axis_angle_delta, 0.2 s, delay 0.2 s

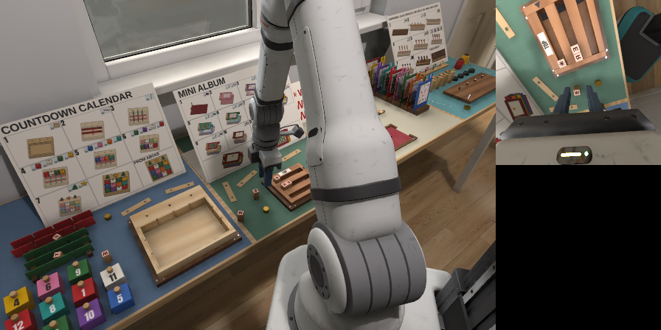R 265 -386 821, 1 -1 -100, -54 84 -1, 30. Base. Camera 133 238 1416, 21 -73 -65, -97 -26 -3

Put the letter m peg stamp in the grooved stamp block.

position: 4.4 8.8 -1.4; rotation: 0.02 0.01 -1.00 24.9
base: 0.0 0.0 0.0
